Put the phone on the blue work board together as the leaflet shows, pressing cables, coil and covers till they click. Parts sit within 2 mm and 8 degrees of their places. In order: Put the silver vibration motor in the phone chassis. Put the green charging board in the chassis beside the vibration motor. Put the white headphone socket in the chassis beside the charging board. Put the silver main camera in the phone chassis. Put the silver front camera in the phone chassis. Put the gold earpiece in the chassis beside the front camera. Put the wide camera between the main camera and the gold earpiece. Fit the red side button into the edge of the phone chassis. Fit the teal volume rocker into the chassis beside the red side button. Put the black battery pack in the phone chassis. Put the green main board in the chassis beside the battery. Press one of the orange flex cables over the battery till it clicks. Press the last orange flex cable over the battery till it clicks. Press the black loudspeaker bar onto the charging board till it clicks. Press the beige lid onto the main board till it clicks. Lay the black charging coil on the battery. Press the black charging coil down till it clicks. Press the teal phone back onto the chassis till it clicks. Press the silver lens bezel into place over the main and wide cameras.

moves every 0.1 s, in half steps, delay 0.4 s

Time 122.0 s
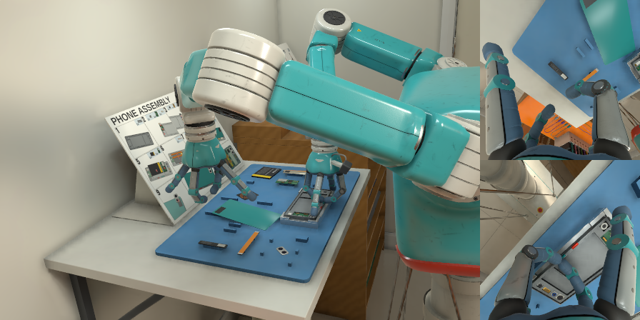C520 R542614483495599490409499541000t500494611i590500613m500506611r410500613e561521548 L479590448501600499541501591026t500520611i594500610m500480611r404500609e501521382

Rt500498500m500502500
Rt500496500m500503500
Rt500488500i503500498m500511500r497500498
Rt500488500i505500496m500513500r496500497
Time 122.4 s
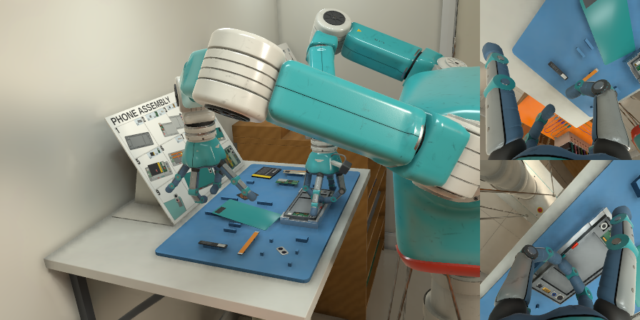C520 R541614483495599490409499541000t500494611i590500614m500506611r410500613e561522548 L479590448501600499541501591026t500520611i594500610m500480611r404500609e501521382

Rr496500497
Ri503500497m500506500r496500497
Ri503500497
hold
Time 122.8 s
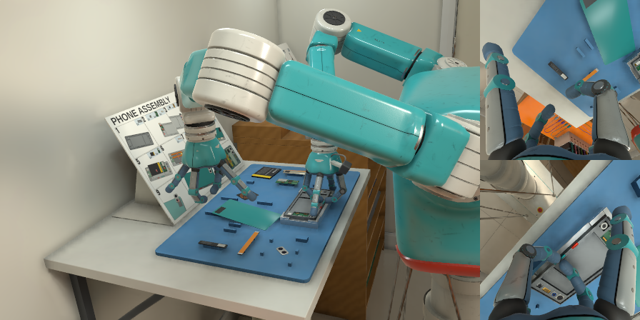C520 R541614483495599490409499541006t500490611i591500613m500509611r410500613e561522548 L479590448501600499541501591026t500520611i594500610m500480611r404500609e501521382

Ri502500498r499500499
hold
hold
R502488499i502500498
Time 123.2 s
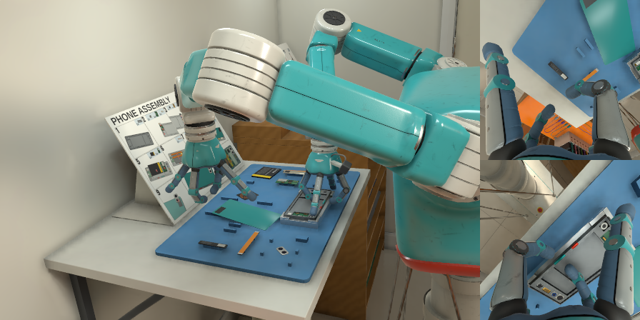C520 R541614483495599490409499541026t500480611i593500611m500519611r404500609e561522548 L479590448501600499541501591026t500520611i594500610m500480611r404500609e501521382

R502478499
R502472499i502500498
R502470499i504500496
R500474500
R502482499e507486500
R502490499
hold
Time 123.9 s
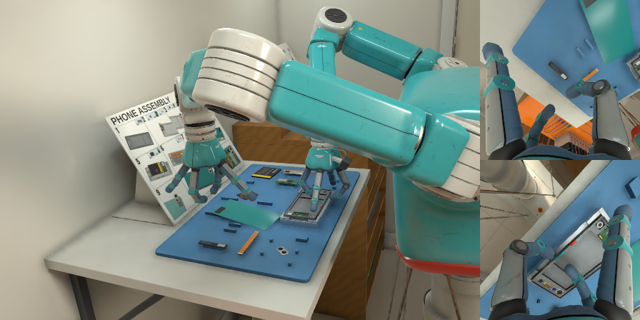C520 R542611483495599490409499541026t500480611i592500612m500519611r404500608e562520548 L479590448501600499541501591026t500520611i594500610m500480611r404500609e501521382

hold
Ri503500497
Rt500494505m500507505
Rt500481512m500523513
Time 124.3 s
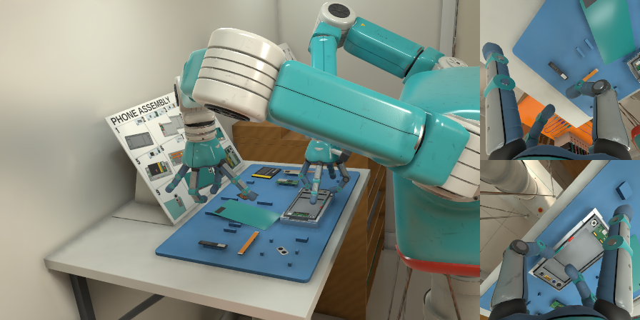C520 R542607483495599490409499541026t500480611i592500612m500519611r404500608e563517549 L479590448501600499541501591026t500520611i594500610m500480611r404500609e501520382

Rt500461514m500537514
Rt500455507m500543508
Rt500466501m500532501
Rt500481497m500521497
hold
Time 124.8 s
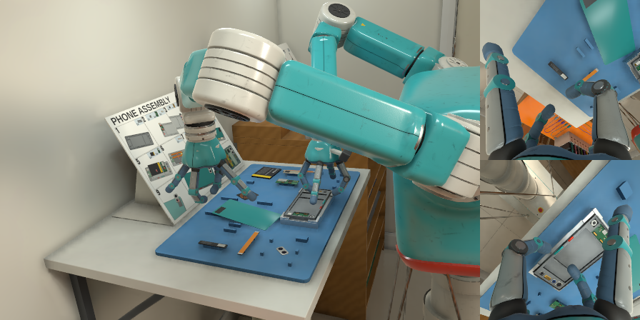C520 R542607483495599490409499541048t500470620i592500613m500531620r404500608e563517549 L479590448501600499541501591026t500520611i594500610m500480611r404500609e501521382

hold
R497488509500502500500t500504499i505500496m500497499
R489480524t500512500m500488500
R479476548502502499500t500512500
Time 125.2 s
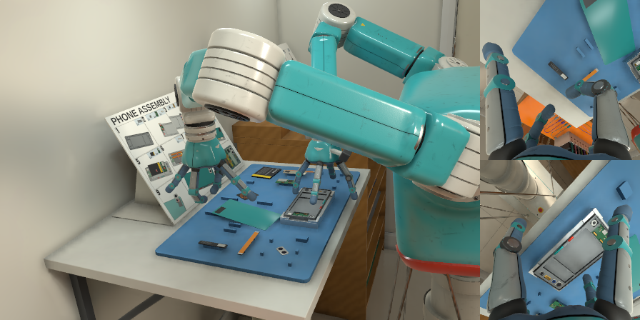C520 R541607483495599490409499541126t500428624i591500613m500570624r404500608e563517549 L479590448501600499541501591026t500520611i594500610m500480611r404500609e501521382

R470480568503504498500t500511500m500489500
R464484584503504498500t500507500m500489500
R460490591504504499500t500505500m500489500
R459492594506504498500t500505500m500489500e529510543
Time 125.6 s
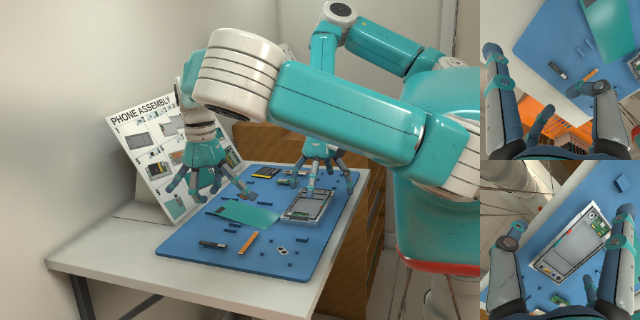C520 R540605487495599490409499542116t500435624i595500610m500564624r404500608e565517551 L479590448501600499541501591026t500520611i594500610m500480611r404500609e501521382

R458494595505504497500t500505500m500489500e524514537
R456498594503506498500t500507500m500496500e521516532
R458502593504506499500t500508500m500495500
R458502593506504498500t500508500
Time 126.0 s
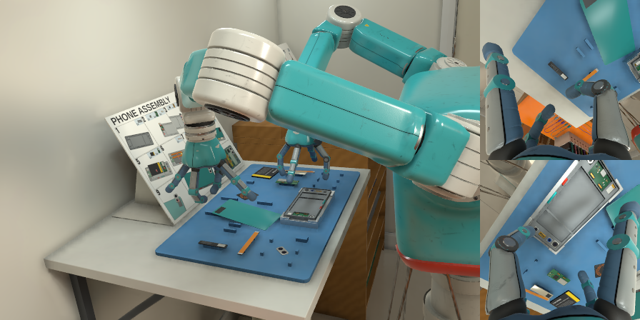C520 R531602506496600493411499545094t500445624i596500609m500552623r404500608e571519563 L479590448501600499541501591026t500520611i594500610m500480611r404500609e501521382

R459506594506504498500t500500499m500492499r500500501
R460510591504504499500t500511498i498500502m500476494r503500502
R463516585504504499500t500502500i500500499m500501500r500500501
R470522568503504498500t500502500m500506501
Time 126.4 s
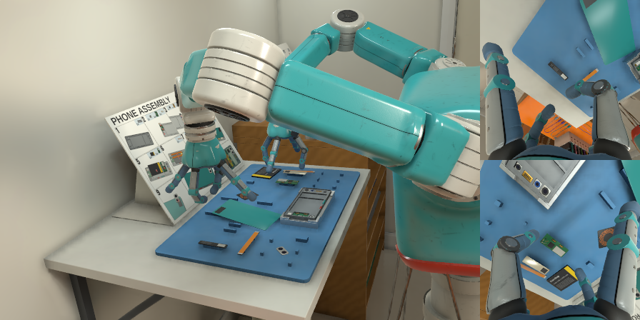C520 R521603529498600497412500548076t500454624i596500609m500544623r404500608e577524571 L479591448501600499541501591026t500520611i594500610m500480611r404500609e501520382

R479526545r497500497e490516499
R491526523503502501500i502500498e492512498
R499522506i502500498m500502500r497500497
R502516499i502500498
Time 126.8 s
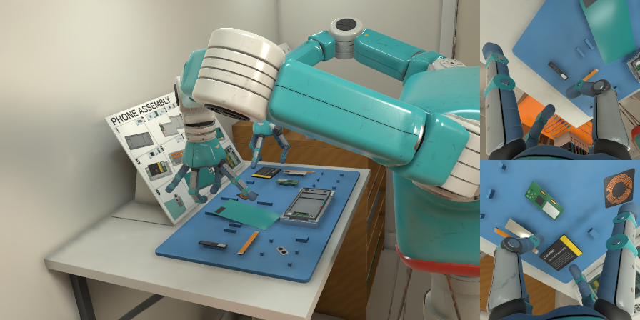C520 R513606546499600499414500551060t500459623i595500610m500533622r407500611e577528574 L479590448501600499541501591026t500520611i594500610m500480611r404500609e501520382

R499508498
R501504497i502500498
R502502499i504500496
hold
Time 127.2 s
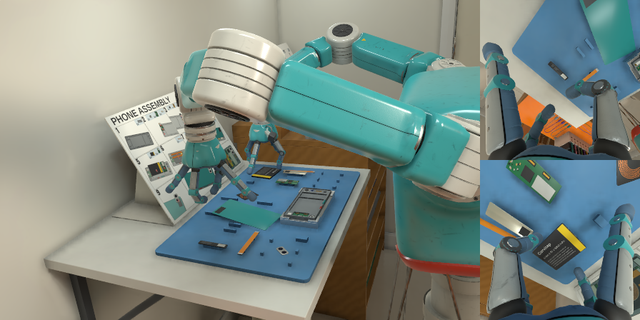C520 R511612550500600500414500552072t500457623i593500612m500542623r406500611e575532574 L479591448501600499541501591026t500520611i594500610m500480611r404500609e501521382

hold
hold
R502502499
R502506499
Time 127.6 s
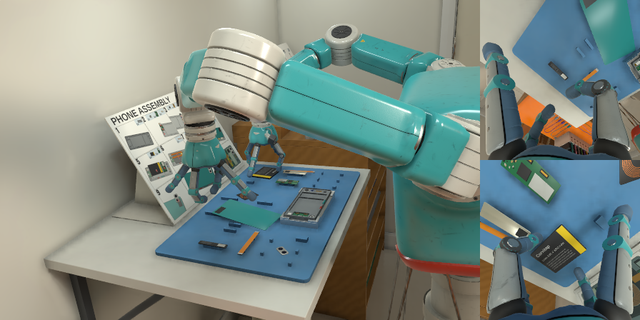C520 R511613550500600501414499552072t500457623i592500612m500542623r406500611e575533574 L479590448501600499541501591026t500520611i594500610m500480611r404500609e501521382

R503508501
R503506501
R502504499
R502502499
R500500500
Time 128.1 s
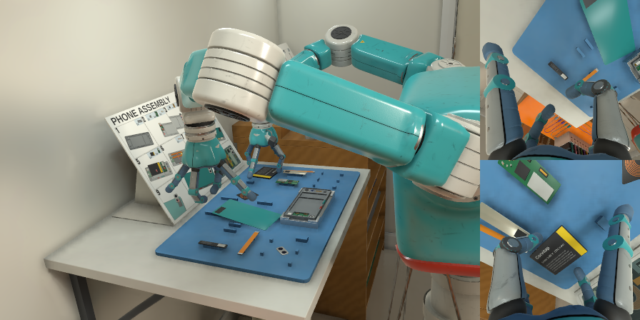C520 R511614550500600501414499552072t500457623i592500612m500542623r406500611e574534574 L479590448501600499541501591026t500520611i594500610m500480611r404500609e501521382

hold
hold
hold
Rt500508500m500492500
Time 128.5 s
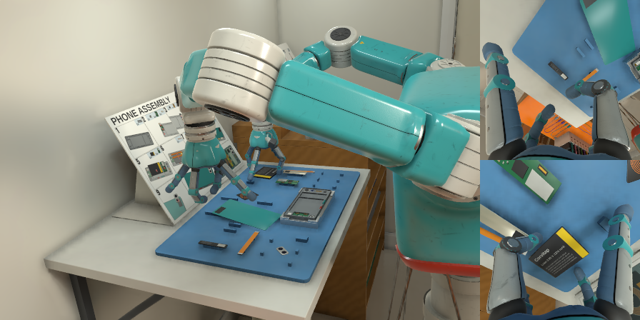C520 R511616550500600501414500552072t500457623i592500612m500542623r406500611e574535574 L479591448501600499541501591026t500520611i594500610m500480611r404500609e501521382

Rt500512500m500488500
Rt500512500m500488500
Rt500512500m500488500
Rt500501499m500497499r497500498
Rt500506498i502500498m500490497r499500499
Rt500507497i499500501m500488496r503500502
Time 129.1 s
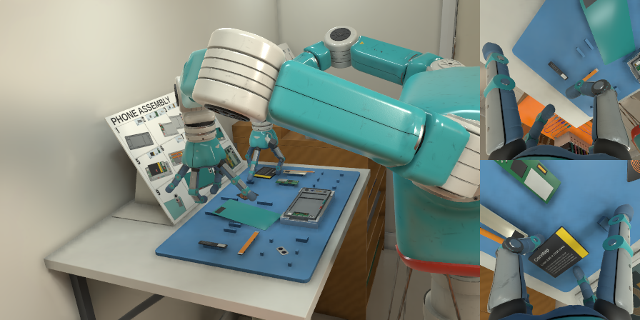C520 R511616550500600501414499552061t500463623i592500612m500538623r406500611e574535574 L479590448501600499541501591026t500520611i594500610m500480611r404500609e501521382

Rt500508498i496500503r505500504
Ri496500503r505500504
Ri496500503r505500504
Ri495500503r505500504
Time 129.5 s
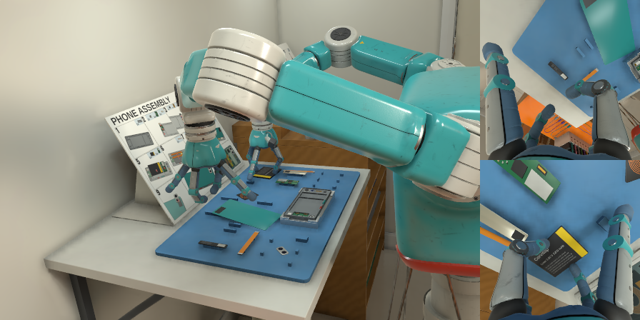C520 R511616550499600501414499552048t500470623i592500612m500531623r405500610e574535574 L479590448501600499541501591026t500520611i594500610m500480611r404500609e501521382

Rr506500504
hold
Ri496500502
R503498501i495500503r504500502
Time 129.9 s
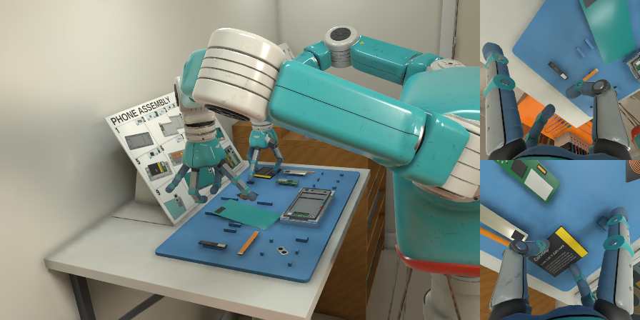C520 R511616550500600501414499552047t500470623i588500615m500531623r410500614e574535574 L479590448501600499541501591026t500520611i594500610m500480611r404500609e501521382

R503492501i495500503r504500502
R503484501
R502470499r504500502
R501456497
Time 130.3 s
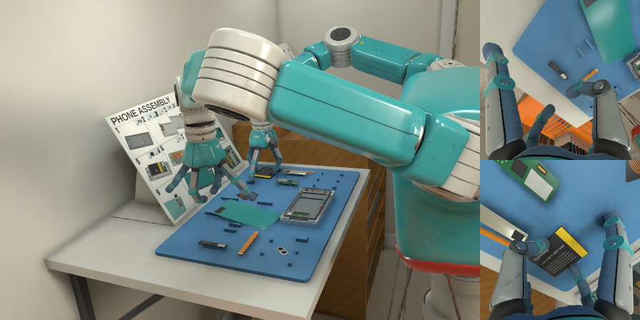C520 R511616550500600501414499552047t500470623i582500619m500531623r417500618e574535574 L479591448501600499541501591026t500520611i594500610m500480611r404500609e501521382

R503456493500494500500r504500502
R507466488500484500500
R507474478500470500500e505484497
R511480469500456500500e500484493
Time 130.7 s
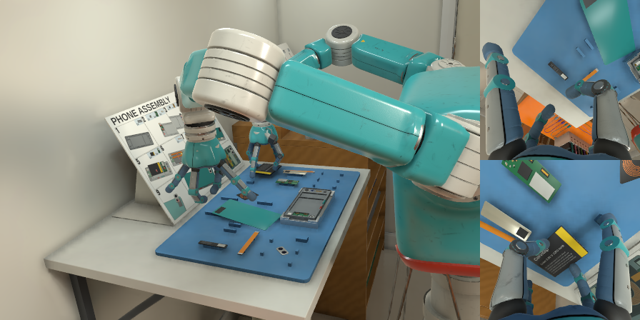C520 R511612550500600501414499552047t500470623i579500621m500531623r421500620e575533574 L479591448501600499541501591026t500520611i594500610m500480611r404500609e501521382

R514484460500446500500
R515486457500440500500
R515488457500438500500
R516492456500440500500
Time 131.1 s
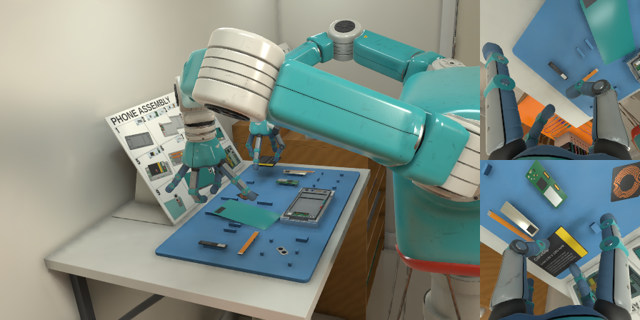C520 R512605547500600500407499537047t500470623i578500621m500531623r424500622e576530574 L479590448501600499541501591026t500520611i594500610m500480611r404500609e501520382

R515492454500440500500
R513492455500440500500e491496489
R515494457500440500500e491496489
R516494456500438500500e489502491
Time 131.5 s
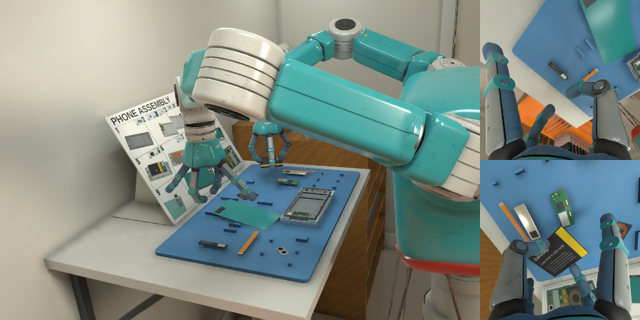C520 R515603538500600500400500493047t500470623i578500621m500531623r424500622e576529573 L479591448501600499541501591026t500520611i594500610m500480611r404500609e501520382

R516496456500440500500e489502491
R515496457500440500500e488502489
R515494457500440500500e487502487
R515496457500438500500e488502489
